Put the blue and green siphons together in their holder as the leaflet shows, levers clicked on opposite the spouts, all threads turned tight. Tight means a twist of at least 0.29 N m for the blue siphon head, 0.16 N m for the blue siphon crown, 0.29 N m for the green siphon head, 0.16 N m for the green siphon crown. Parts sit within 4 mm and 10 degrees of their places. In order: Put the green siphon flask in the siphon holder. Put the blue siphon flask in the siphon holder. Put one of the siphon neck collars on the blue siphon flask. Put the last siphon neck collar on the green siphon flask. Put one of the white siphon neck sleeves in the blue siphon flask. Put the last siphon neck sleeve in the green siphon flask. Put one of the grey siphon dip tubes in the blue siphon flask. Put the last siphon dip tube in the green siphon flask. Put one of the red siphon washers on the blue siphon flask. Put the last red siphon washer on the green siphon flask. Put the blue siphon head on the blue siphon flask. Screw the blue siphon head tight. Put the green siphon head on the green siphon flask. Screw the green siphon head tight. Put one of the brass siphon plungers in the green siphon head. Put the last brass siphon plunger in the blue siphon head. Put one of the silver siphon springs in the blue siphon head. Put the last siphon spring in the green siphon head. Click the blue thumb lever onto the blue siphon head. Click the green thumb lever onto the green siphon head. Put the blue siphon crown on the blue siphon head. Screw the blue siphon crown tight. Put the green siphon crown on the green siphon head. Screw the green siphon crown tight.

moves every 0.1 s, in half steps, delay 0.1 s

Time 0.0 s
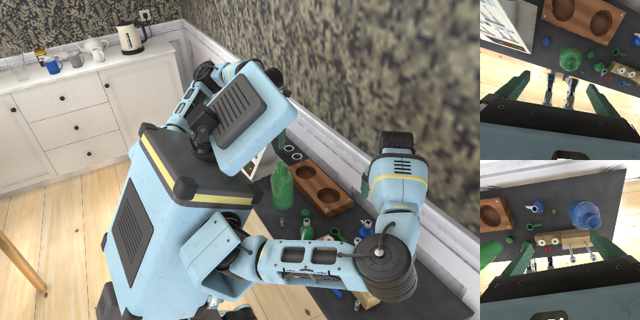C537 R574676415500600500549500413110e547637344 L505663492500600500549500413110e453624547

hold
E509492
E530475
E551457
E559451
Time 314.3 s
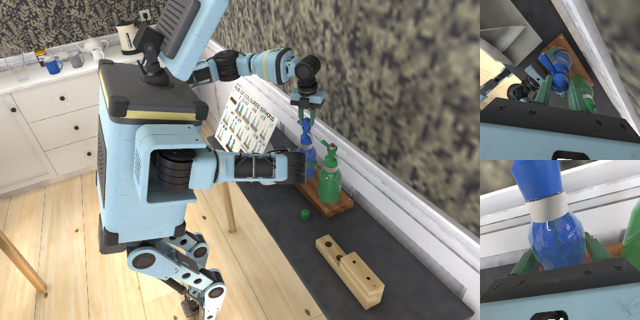C537 R544708522591514540540501408083e515655442 L540667519500600500585500447030e471616554

L498500499501618503500
L498500499501618503500e502498496
L500500500501618503500
L500500500501616503500
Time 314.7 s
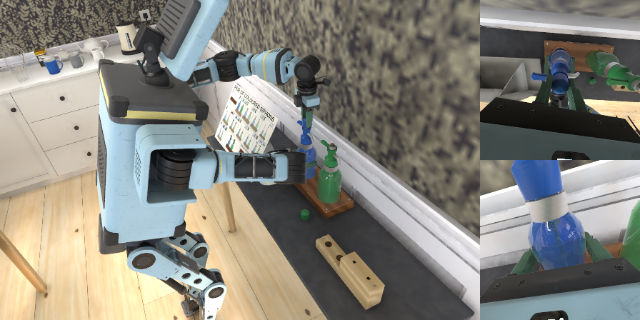C537 R544708522591514540540501408083e515655442 L540668519501600499515499401030e471617554

L500500500501618503500
L498500499502618501500e503496499
L498500499502618501500
L500500500501618503500
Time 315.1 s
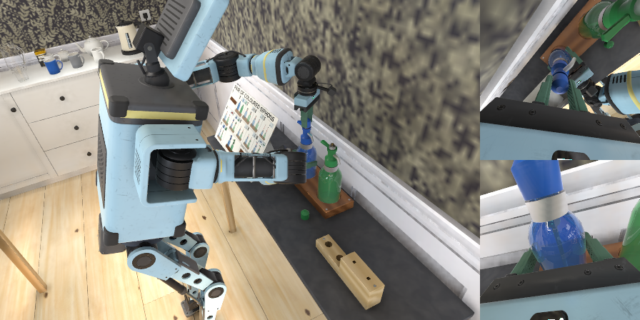C537 R544708522591514540540501408083e515655442 L540668519500600500434500425030e471617554

L500500500501618503500
L500500500502618501500e500496500
L499500502501618503500
L499500502501618503500
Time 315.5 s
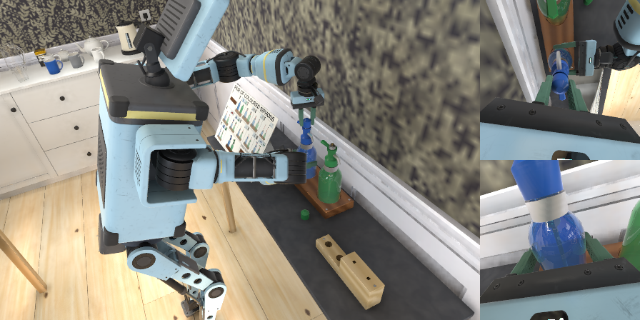C537 R544708522591514540540501408083e515655442 L540668519501600500400501503029e471618554

L500500500501620503500
L500500500501616503500e498496499
L500500500501616503500
L498500499501618503500
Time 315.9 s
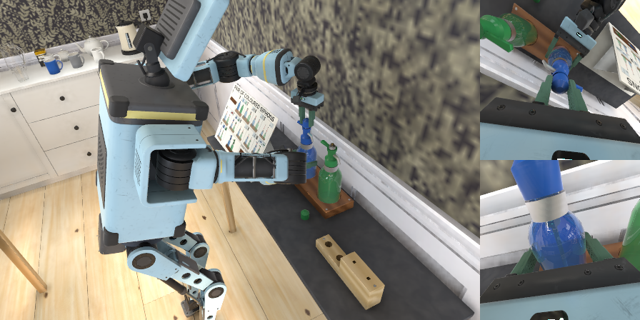C537 R544708522591514540540501408083e515655441 L540668519501600500438501579029e471618554

L498500499501614503500
L500500500501596503500e500496496
L500500500501570503500
L500500500502540501500
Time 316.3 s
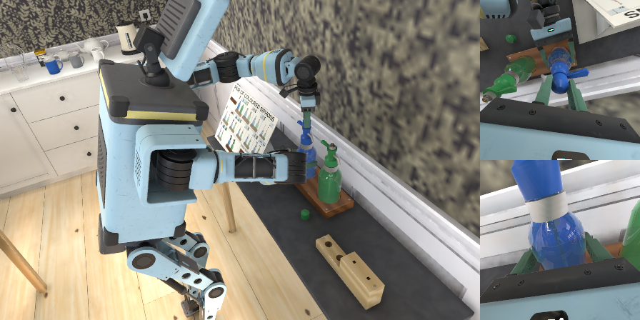C537 R544708522591514540540501408083e515655442 L540668519500600499514501599029e471618554

L500500500500514500500
hold
hold
L500500500500500500515
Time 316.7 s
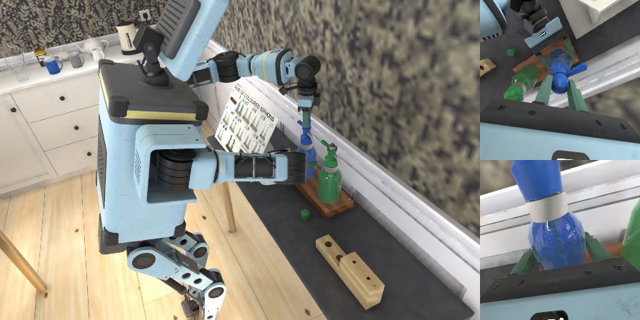C537 R544708522591514540540501408083e515655442 L540668519500600499531501595029e471618554

hold
hold
hold
L499500497500496500500
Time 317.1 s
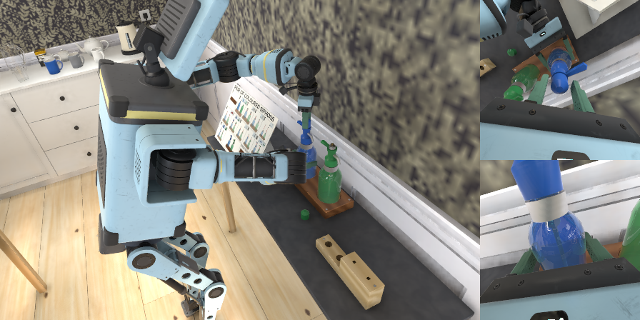C537 R544708522591514540540501408083e515655442 L540668519500600499531501595044e471618554

L499500497501474498500
L500500500501446498500
L502500501500416500500
L500500500500394500500e502496496
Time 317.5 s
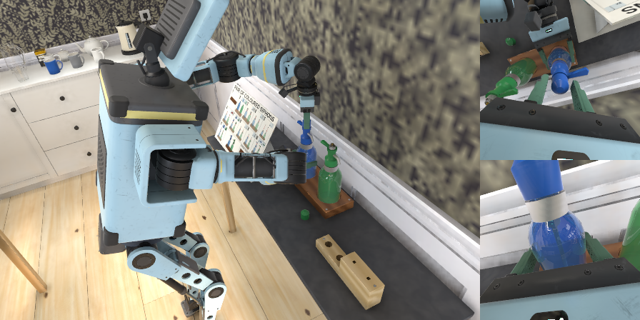C537 R544708522591514540540501408083e515655442 L540668519501600500504500600044e471618554

L499500497501386498500
L500498500501384498500
L500500500500384500500e498496499
L500500500500384500500
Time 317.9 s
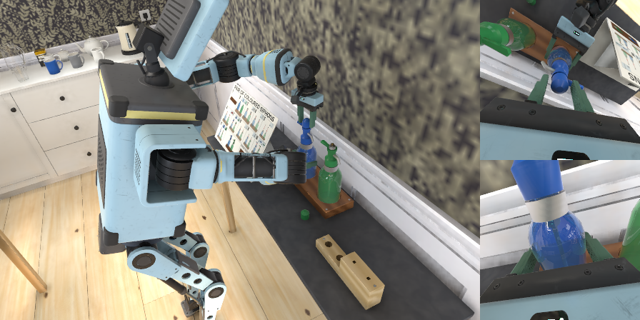C537 R544708522591514540540501408083e515655442 L540668519500600500428500569044e471618554

L501500498501384498500
L501500498501382498500
L500500500501382498500e500496500
L500500500501382498500
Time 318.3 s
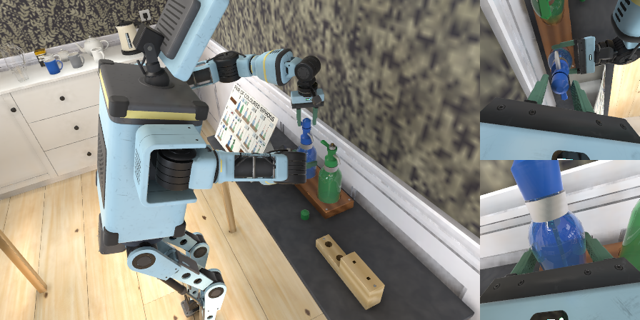C537 R544708522591514540540501408083e515655442 L540668519500600500401500490044e471618554

L500498500501384498500
L498500499499384497500e501496503
L500500500501384498500
L500500500500384500500
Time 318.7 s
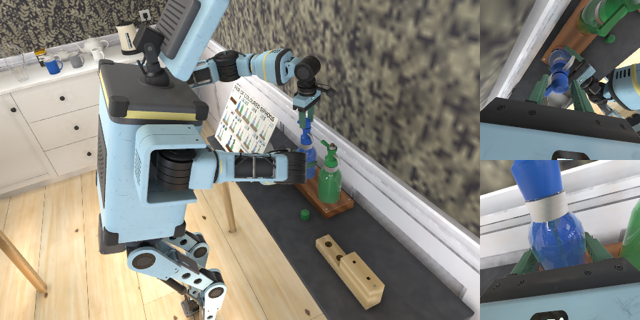C537 R544708522591514540540501408083e515655442 L540668519501600500444501417044e471617554

L499500497498384499500e501498498
L500500500499382497500
L500498500501382498500
L498502499500384500500e500498500
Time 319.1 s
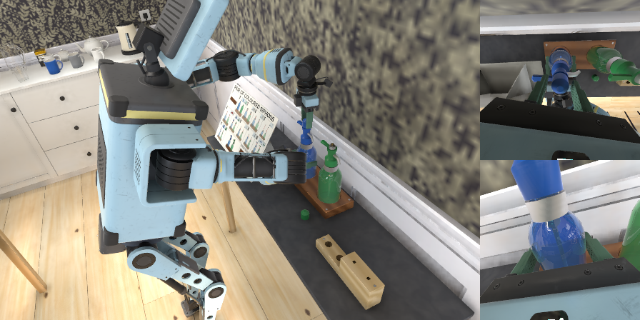C537 R544708522591514540540501408083e515655442 L540668519500600500527500404044e471617554

L501500498501384498500
L502498501501386498500
L500500500501406498500
L500500500501428498460e499496502
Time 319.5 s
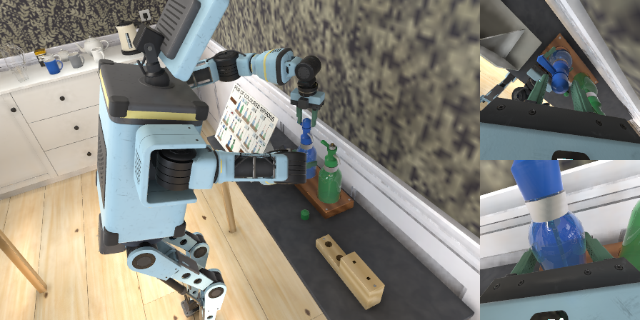C537 R544708522591514540540501408083e515655442 L540668519500600500589500455044e471617553

L498500499500460500460
L500500500500488500461
hold
L498500499500504500500
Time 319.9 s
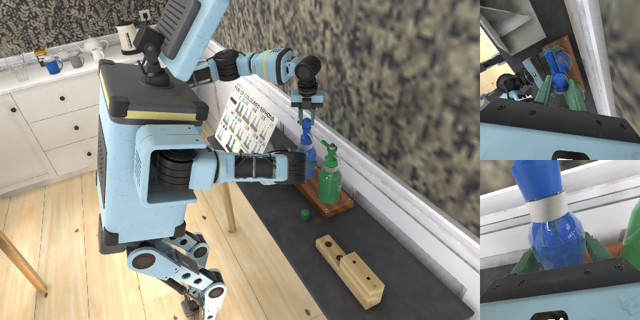C537 R544708522591514540540501408083e515655442 L540668519500600500598500478030e471616553

L498500499500526500500
L500500500499554502500
L500500500499584502500
L498500499499606502500e500498500
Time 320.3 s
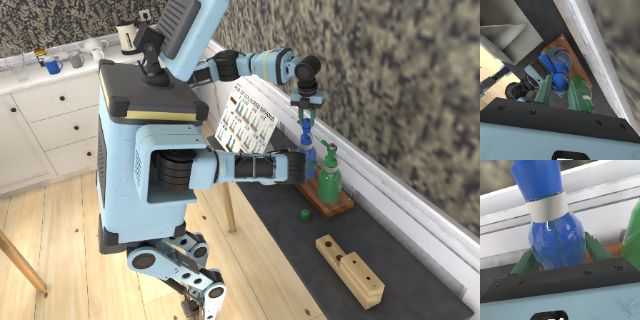C537 R544708522591514540540501408083e515655442 L540668519500600500588500453030e471617553

L498500499499616502500
L498500499501618503500
L498500499501616503500
L498500499501616503500e503498497
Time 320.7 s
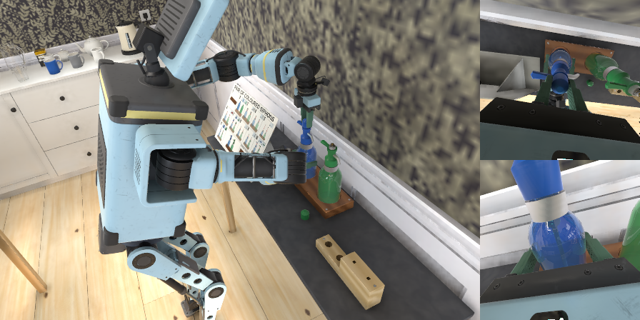C537 R544708522591514540540501408083e515655442 L540668519501600500522500403030e471617554

L500500500501616503500
L500500500501616503500
L500500500503616503500e501498494
L498500499501616503500
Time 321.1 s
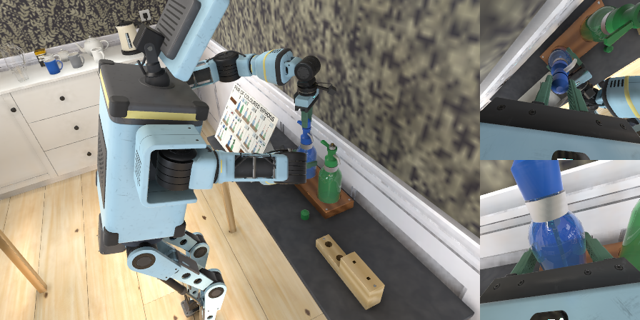C537 R544708522591514540540501408083e515655442 L540668519500600499440500420030e471618554

L498500499502616501500
L500500500502616501500
L500500500501616503500e499498497
L500500500501618503500
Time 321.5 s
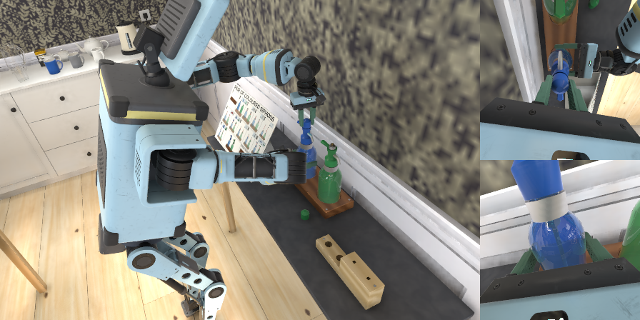C537 R544708522591514540540501408083e515655442 L540668519501600500400501493030e471618554

L500500500501618503500
L499500502501618503500e500498500
R501500498 L498500499501616503500
L498500499501616503500
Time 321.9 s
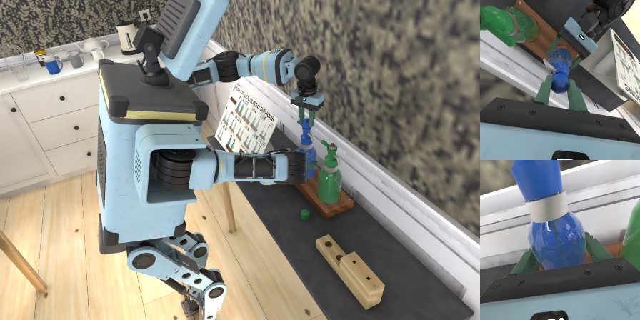C537 R544708522591514540540501408083e515655442 L540668519501600500431501572030e471618554

L500500500501616503500
L499500502501614503500e502498496
L500500500501596503500
L500500500501570503500
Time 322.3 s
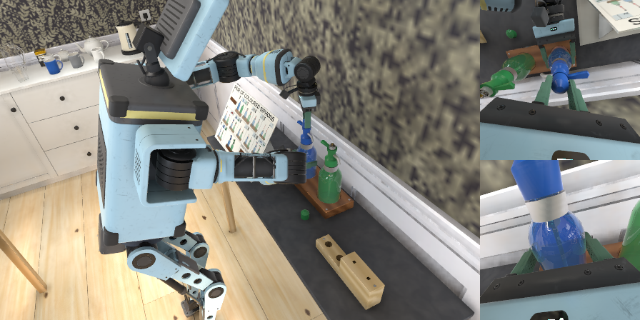C537 R544708522591514540540501408083e515655442 L540668519501600499507501600030e471618554

L498500499502540501500
hold
L500500500
hold
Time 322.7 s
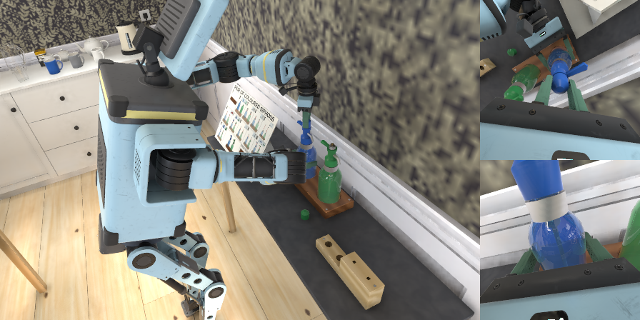C537 R544708522591514540540501408083e515655442 L540668519500600499532501595030e471619554

L500500500502500501514
hold
hold
hold
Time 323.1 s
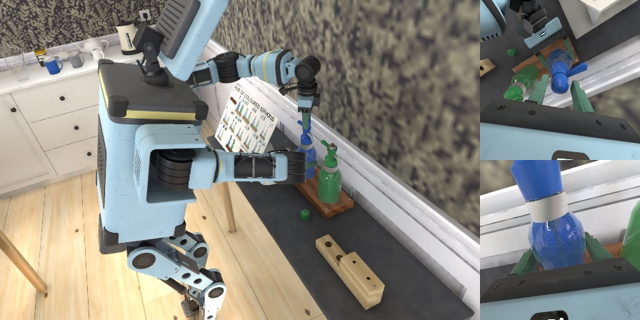C537 R544708522591514540540501408083e515655442 L540668519500600500532500595044e471619554

L500500500500496500500
L500500500500474500500
L500500500500446500500
L501500498501418498500e499494502
L500500500501396498500
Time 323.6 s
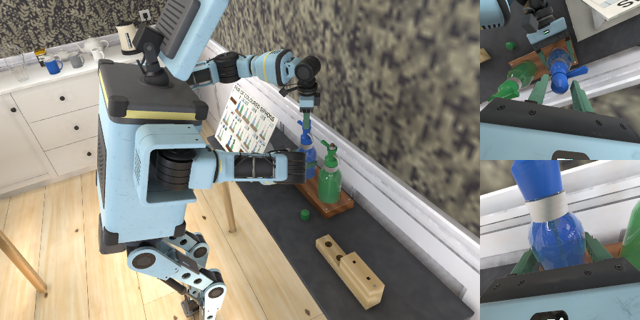C537 R544708522591514540540501408083e515655442 L540668519500600500513500599044e471619553

L500498500501388498500
L500498500501384498500e500496500
L501500498499386497500
L500500500499386497500
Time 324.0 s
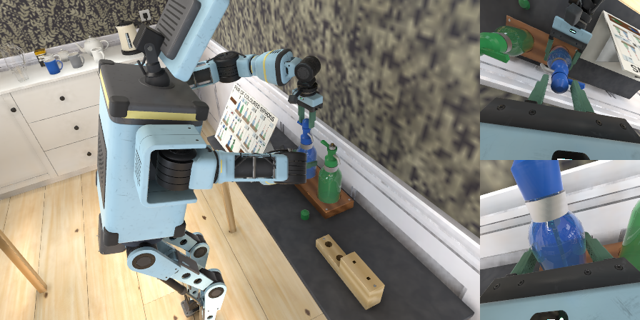C537 R544708522591514540540501408083e515655442 L540668519500600500437500578044e471618554

L500500500500384500500e499498497
L500500500500386500500
L501500498501386498500
L498502499501386498500e500498500
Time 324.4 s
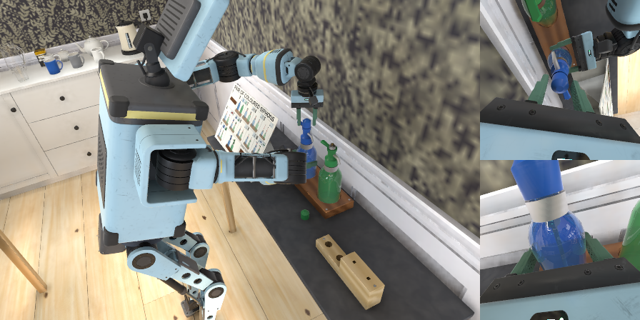C537 R544708522591514540540501408083e515655442 L540668519500600500400500504044e471618554

L500500500501386498500
L500498500501384498500
L500502500500384500500e501498498
L500500500498384499500
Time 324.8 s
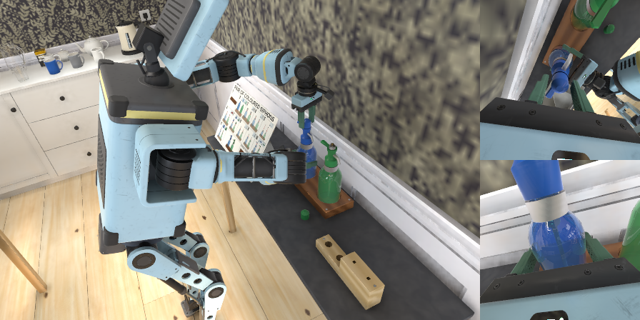C537 R544708522591514540540501408083e515655442 L540668519500600501431501428044e471618554

L501498498499386497500
L500498500501386498500e498496499
L500502500500384500500
L501500498501386498500
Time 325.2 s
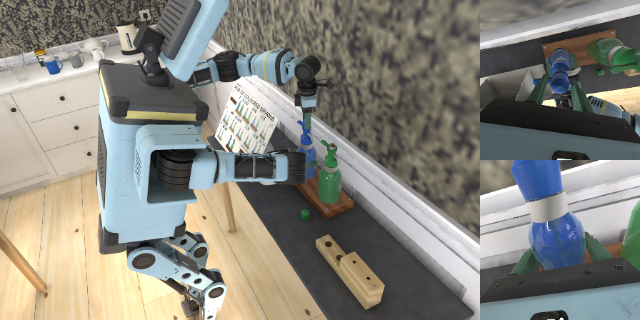C537 R544708522591514540540501408083e515655442 L540668519500600500510500400044e471617554

L499502497501386498500e500498500
L500498500501390498500
L499500502499408497500
L500502500498428499460
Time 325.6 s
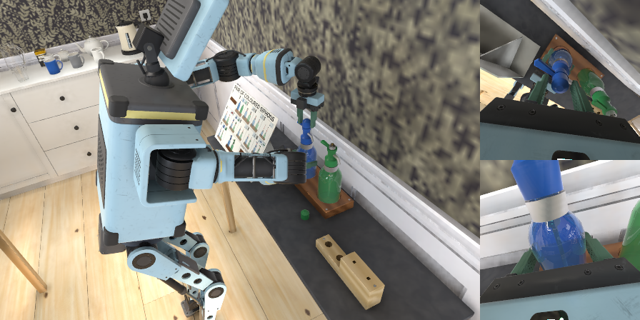C537 R544708522591514540540501408083e515655442 L540668519500600500580500440044e471617553

L500500500500460500460
L501498498500486500466
hold
L500500500500506500500
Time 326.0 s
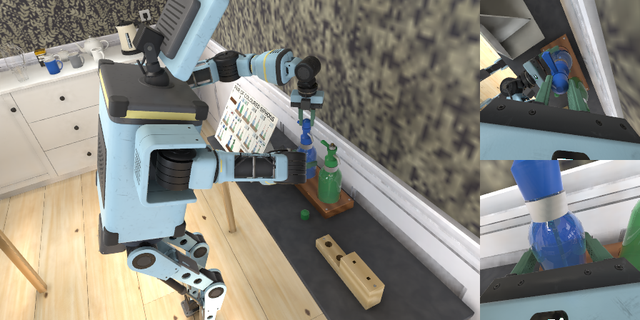C537 R544708522591514540540501408083e515655442 L540668519500600500596500470029e471617554

L498500499500528500500e502492501
L498500499500554500500
L500500500501584503500
L500500500501606503500
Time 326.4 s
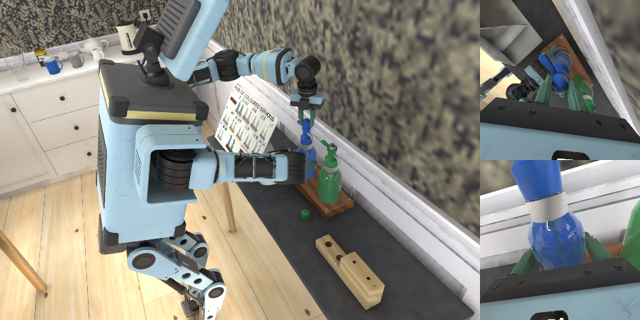C537 R544708522591514540540501408083e515655442 L540668519500600500587500452029e471617554

L498500499501614503500e498498499
L498500499501616503500
L498500499501618503500
L500500500501618503500
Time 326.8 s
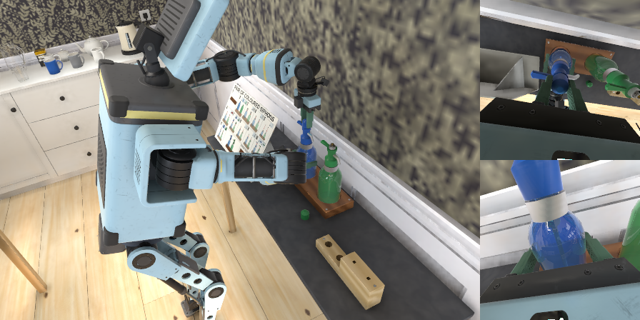C537 R544708522591514540540501408083e515655442 L540668519501600500525500403029e471617554

L499500502501618503500e501498498
L499500502501618503500
L498500499501618503500
L498500499501616503500
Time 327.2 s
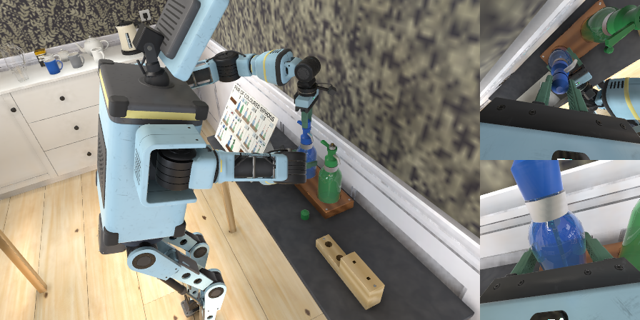C537 R544708522591514540540501408083e515655442 L540668519500600500442500419029e471618554

L500500500501616503500e498496499
L500500500501616503500
L498498499501618503500
L498498499499618502500
